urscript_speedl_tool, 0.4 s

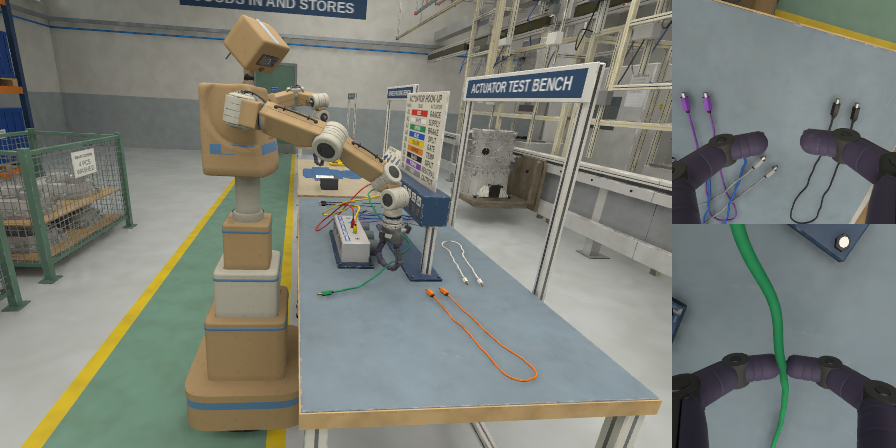R 192 506 1087, 0 100 0, 57 0 -82, 2, tips 0 -10 130, 0 8 131. L -69 311 1833, 0 100 -1, -38 0 93, 22, tips 0 19 130, 0 -19 131. Base. Camera 550, 2 32 95, 100 -5 0

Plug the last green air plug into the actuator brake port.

speedl(in_tool([-0.002, -0.004, -0.001, 0.00, 0.00, 0.00]), a=5) # right
rq_move(255) # right
set_thumb([0.000, 0.000, 0.000]) # right
set_index([0.000, 0.000, 0.000]) # right
speedl(in_tool([0.000, 0.000, 0.000, 0.00, 0.00, 0.00]), a=5) # left
rq_move(211) # left
set_thumb([0.000, 0.000, 0.000]) # left
set_index([0.000, 0.000, 0.000]) # left
set_base([0.000, 0.000, 0.000])
